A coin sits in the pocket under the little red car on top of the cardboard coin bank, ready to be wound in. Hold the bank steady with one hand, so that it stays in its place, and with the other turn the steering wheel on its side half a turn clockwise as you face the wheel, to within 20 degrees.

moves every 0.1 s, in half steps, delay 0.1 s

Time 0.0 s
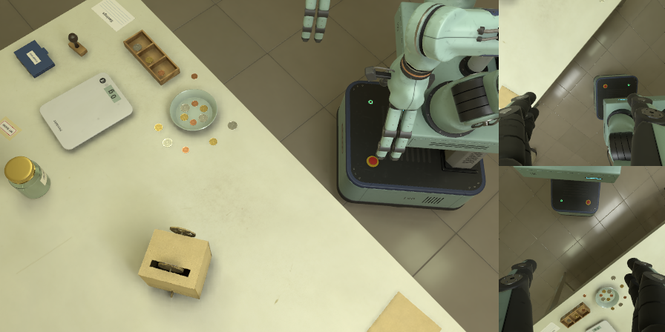C567 R547730458500600500492500400152t500408677i515590678m485590678e615686509 L582728380500600500508500600152t500592677i515409678m485409678e670673387

hold
R495504491496500503500t500504500i500497500m500497500 L491504491501500504500t500496500i500504500m500504500
R488510473489500508500t500507500i500493500m500493500 L476510475501502508500t500495500i500505500m500505500
R481518454482500513500t500510500i500490500m500490500 L460518457502502512500t500495500i500505500m500505500
R473526435474500518500t500510500i500489500m500489500 L445526441503502518500t500496500i500504500m500504500
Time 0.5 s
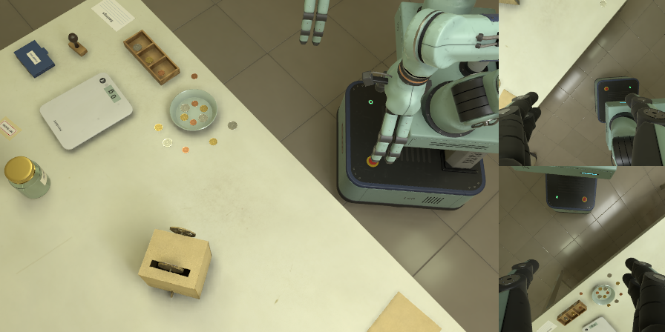C567 R544733451493599491493490401142t500417677i515581679m485581679e615685511 L576730373493600501509499600149t500587677i515415678m485415678e668673386

R469528424471500520500t500509500i500490500m500490500e498496529 L438530432503504522500t500496500i500504500m500504500
R468530420467500521500t500507500i500490500m500490500 L433532429503504524500
R468530420467500521500t500506499i500490499m500490499 L431530429504502526500t500496501i500503501m500503501
R466530420467500523500t500506499i500490499m500490499 L433532429504504526500t500500499i500501500m500501500
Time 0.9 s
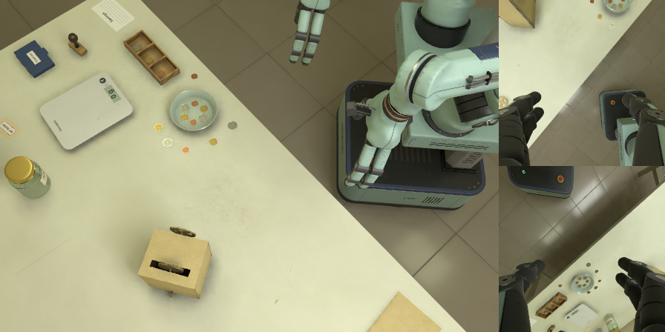C567 R537739435481594472495471405122t500425677i515570678m485570678e614685515 L563736360480598505511498599142t500583677i515419678m485419678e662674383

R468530418465500523500t500507500i500489500m500489500 L433532427502504526500t500498501i500502501m500502501
R468532420465498523500t500508500i500489500m500489500 L431534427502502526500t500502499i500498499m500498499
R466534420467498523500t500508500i500494500m500494500 L431534429502502526500t500499501i500500499m500500499
R466534420467500523500t500508500i500495500m500495500 L431536429501504524500t500494502i500504501m500504501
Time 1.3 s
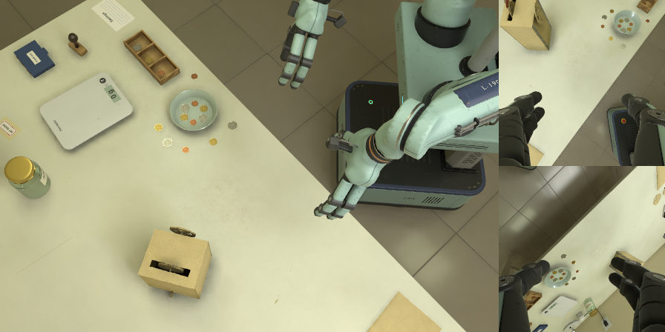C567 R529746417467581451502449414101t500434677i515558678m485558678e612686517 L548743345463593508514497599141t500583677i515419678m485419678e653676379

R468536418465500523500t500508500i500495500m500495500 L431534429503504524500t500500499i500500499m500500499
R466536420465500523500t500508500i500496500m500496500 L431536429504502526500t500501499i500499500m500499500
R466536420467500523500t500503500i500494500m500494500 L431536429502502526500
R466536420467500523500t500498500i500499500m500499500 L432538431502504526500
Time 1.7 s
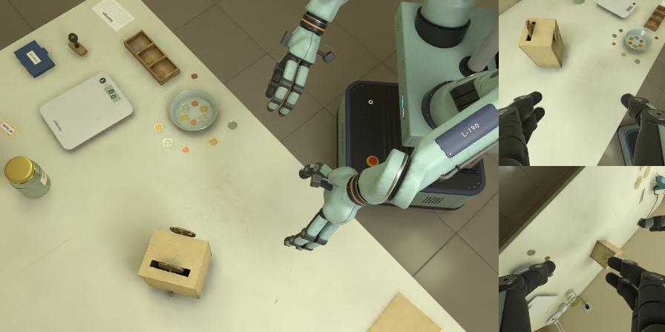C567 R521754397454558433513429430088t500443677i515553678m485553678e607691513 L530752328447584512518498598141t500582677i515419678m485419678e640680373

R468538418467500523500t500501500 L430540431504504526500
R466540418467500523500t500501500i500499500m500499500 L428542432504502526500
R467542414467498523500t500510500i500493500m500493500 L427544430502502526500
R466544416465500523500t500502500i500501500m500501500 L426546432502502528500
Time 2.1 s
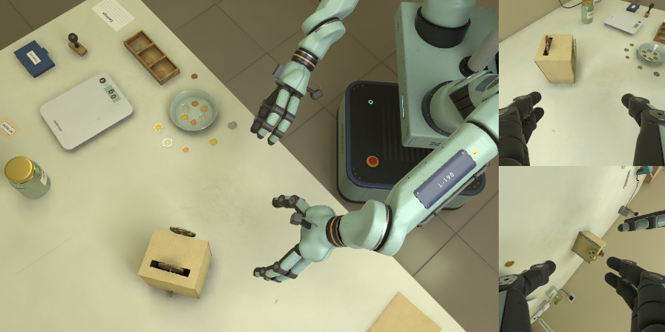C567 R514760381448536422524419446085t500444677i515551678m485551678e599701501 L517760315435575515521498598141t500582677i515419678m485419678e627690363

R466546416465500523500t500501500i500502500m500502500 L426550434504504528500
R468546420467500523500 L431552443504504526500
R472542429471500520500e454608444 L437552453503502522500
R480534448476500518500 L453542470501500518500
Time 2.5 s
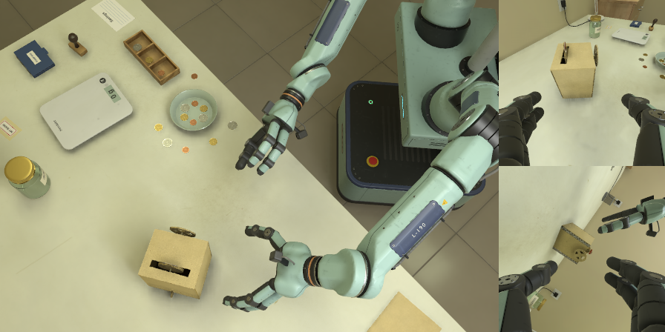C567 R508769364445509417537413466085t500445677i515553678m485553678e590721487 L502770303424562519524499597141t500582677i515419678m485419678e615706351

R487526467484500512500 L472532486500500514500
R496514484 L487514496
hold
L498500502
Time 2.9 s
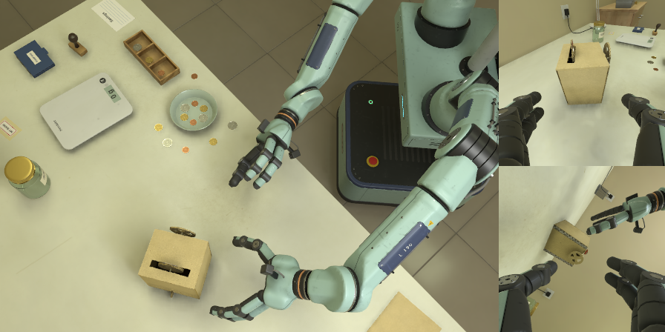C567 R506772360445500417541413472085t500445677i515553678m485553678e587730483 L498775301421558519524500597141t500582677i515419678m485419678e614711348

hold
hold
L500498500
L494502503t500497500i500502500m500502500
L479514507t500495500i500505500m500505500
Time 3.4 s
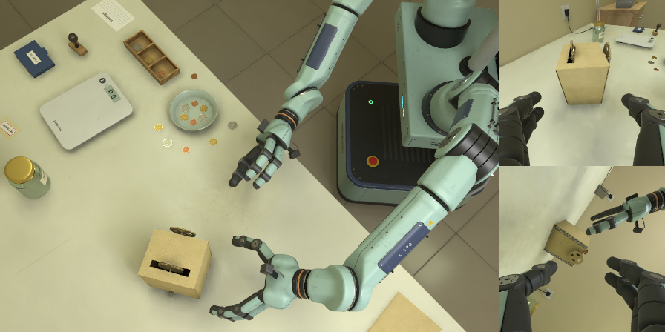C567 R506772360445500417541413472085t500445677i515553678m485553678e587730483 L497775301420558519524500597141t500582677i515419678m485419678e613711348

L458530514500502500500
L442542518t500497500i500504500m500504500
L436544519i500504500m500504500
L444540516t500499500i500504500m500504500
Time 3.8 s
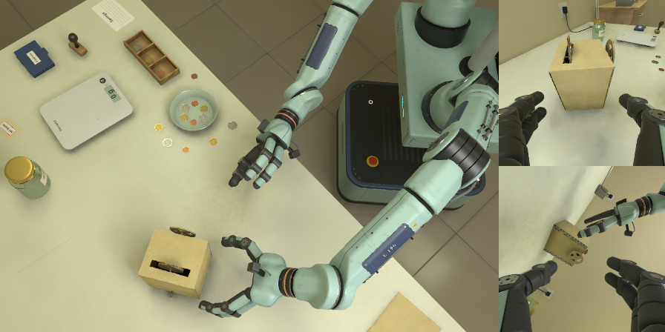C567 R506772360445501417541413472085t500445677i515553678m485553678e587730483 L488782304421558520525500597130t500577677i515424678m485424678e605719348

L455532512t500498500
L471520506t500501500i500499500m500499500
L482510505t500497500i500503500m500503500
Lt500499500i500501500m500501500
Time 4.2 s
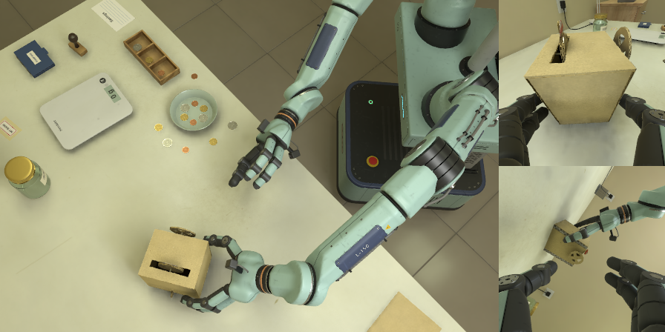C567 R506772360445501417541413472085t500445677i515553678m485553678e587730483 L479788306421558520525500597127t500576677i515427678m485427678e600725348

L498500500t500498500
Lt500493501i500505501m500505501
Lt500499500i500499500m500499500
Lt500499500i500502500m500502500
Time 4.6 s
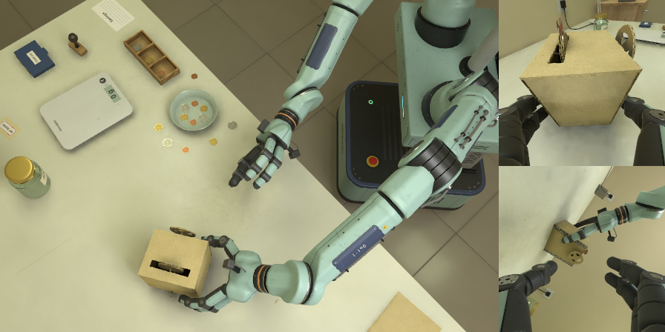C567 R506772360445500417541413472085t500445677i515553678m485553678e587730483 L479788307421558520524500597119t500571677i515430679m485430679e600725348

Lt500498499i500504499m500504499
Lt500494499i500508499m500508499
Lt500491500i500510500m500510500
Lt500490500i500505500m500505500
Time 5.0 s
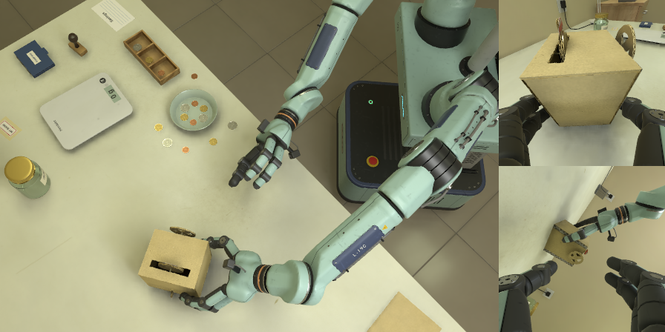C567 R506772360445500417541413472085t500445677i515553678m485553678e587730483 L479788307421558520524500597108t500567677i515436678m485436678e600725348

Lt500503500i500501500m500501500
Lt500498501i500504501m500505501
Lt500493501i500509501m500509501
Lt500488501i500510501m500510501
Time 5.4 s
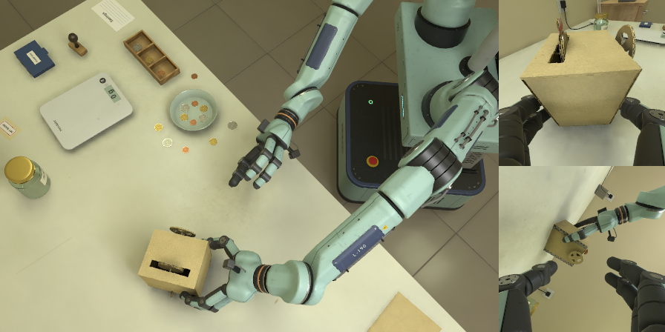C567 R506772360445500417541413472085t500445677i515553678m485553678e587730483 L479788307421558520524500597106t500567677i515438678m485438678e600725348

hold
Lt500486500i500511500m500511500
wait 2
L502492502500504500500t500488501
L505484503502508500500
L518482512500514500500
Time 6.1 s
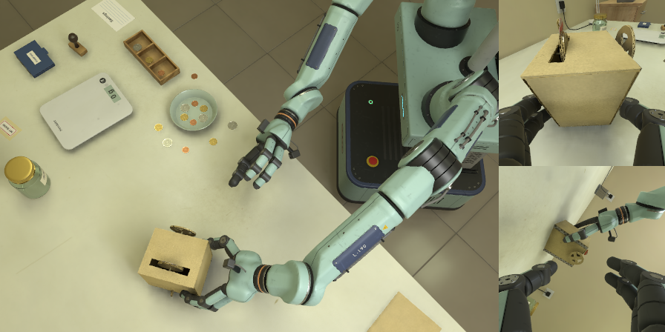C567 R506772360445500417541413472085t500445677i515553678m485553678e587730483 L479786307422558523528500596106t500567677i515439678m485439678e600726348

L529484522500518500500
L539488531500522500500
L543494532502524500500
L543502532502524500500
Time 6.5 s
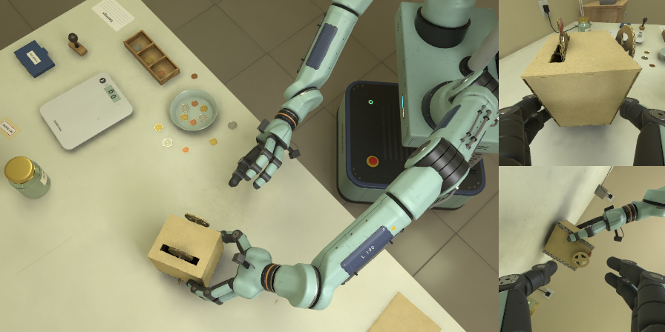C567 R506772360445500417541413472085t500445677i515553678m485553678e587730483 L488784314426558535543500590106t500567677i515439678m485439678e604723346

L539504531500522500500
L530510526500520500500
L521514517500516500500
L511516507502510500500
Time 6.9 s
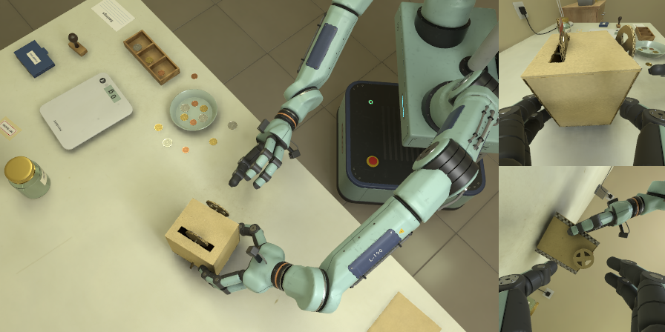C567 R506772360445500417541413472085t500445677i515553678m485553678e587730483 L494786318431558544554501584106t500567677i515439678m485439678e606722345

L505512503502506500500
L500508502500504500500
L500502500500502500500
L500500500
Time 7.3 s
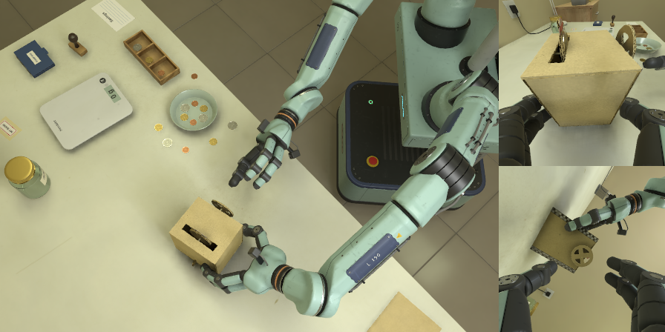C567 R506772360445500417541413472085t500445677i515553678m485553678e587730483 L494788319432557546556500583106t500567677i515439678m485439678e605725344

hold
hold
R485498480500502500500t500502500i500498500m500498500
R470498460t500505500i500495500m500495500
R466502448500502500500
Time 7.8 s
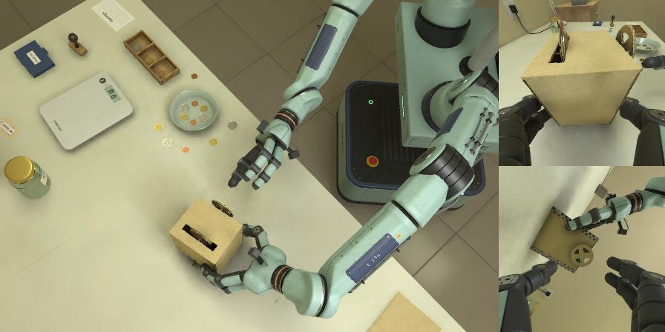C567 R503772355444501417541413472082t500447677i515552678m485552678e587734480 L494788319432557546556500583106t500567677i515439678m485439678e605725344

R464500449t500505500i500495500m500495500 L500500502
R469500454t500502500i500498500m500498500
R475500463t500508499i500494500m500494500
R482498474t500501500i500499500m500499500
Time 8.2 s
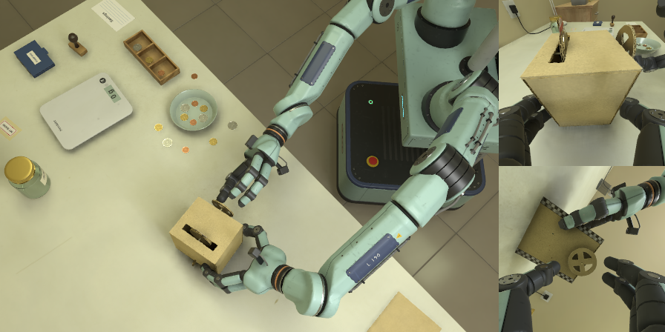C567 R497772346444500417541413472074t500451677i515548678m485548678e589748470 L494788319432557546556500583106t500567677i515439678m485439678e605724344

R488500484t500505500i500495500m500495500
Rt500498500i500501500m500501500
L500500500
hold
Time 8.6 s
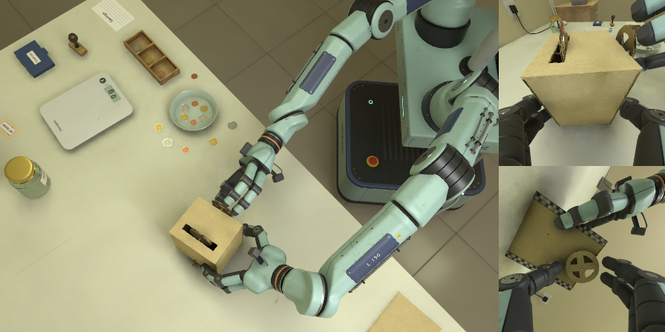C567 R494772344443500417541413472070t500453676i515545678m485545678e589753468 L494788319432557546556500583106t500567677i515439678m485439678e605724344

hold
R498500500t500502500i500498500m500498500
R498500498t500505500i500494500m500494500 L500502500i500509500m500509500
Rt500509500i500491500m500491500
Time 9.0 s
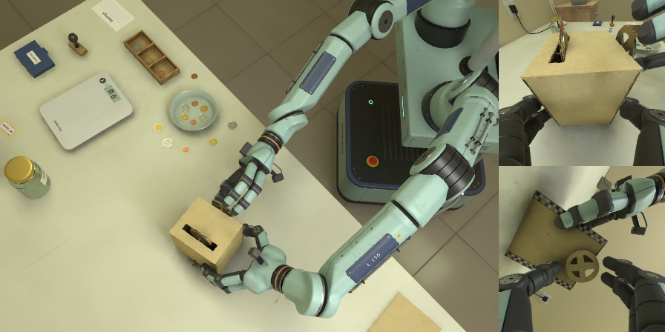C567 R494772343443500418541413472067t500454676i515544678m485544678e590754467 L494788319432557546556500583106t500567677i515439678m485439678e605725344

Rt500501500i500499500m500499500 Lt500488501
Rt500505500i500497500m500497500
Rt500502500i500498500m500498500 Lt500489501
Rt500505500i500495500m500495500
Rt500501500i500499500m500499500
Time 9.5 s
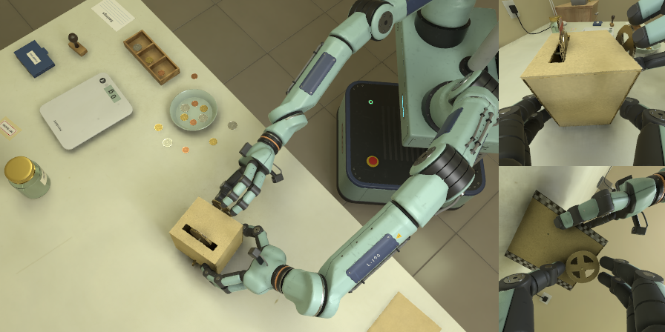C567 R494772343443500418541413472056t500460676i515539678m485539678e590754467 L494788319432557546556500583106t500567677i515439678m485439678e605725344

Rt500505499i500497499m500497499
Rt500508499i500494499m500495499
Rt500510498i500492499m500493499
R500500500
R500500500498500498500t500509498i500491499m500492499
R500500500490500487500m500493499
R500500500480500473500i500492499m500494499
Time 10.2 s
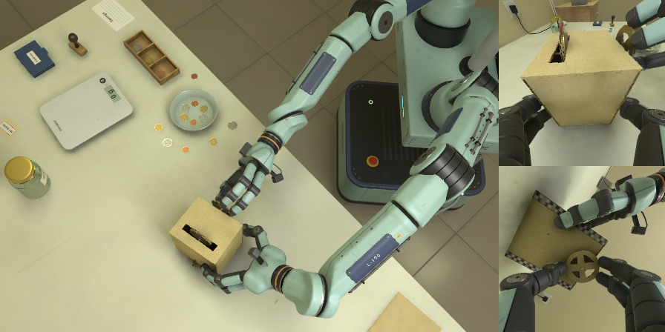C567 R494772343443500418540412473050t500463676i515537678m485536678e589754467 L494788319432557546556500583106t500567677i515439678m485439678e605725344

R500502500467500450500t500507499i500493499m500495499 L500502502
R500502500454500432500i500494499
R500500500444500419500t500506499m500496499
R500500500439500412500i500495499
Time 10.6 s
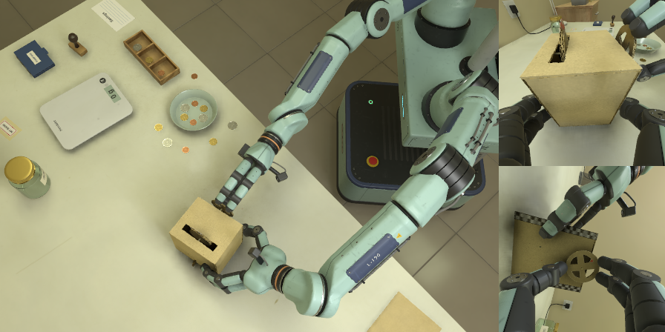C567 R494772343443500418491401505050t500463676i515537678m485536678e587757470 L494788319432557546556500583106t500567677i515438678m485438678e605725344

R500500500437500410500t500505499
R500500500437500410500
R500500500437500410500
R500500500437500410500t500506499i500494499
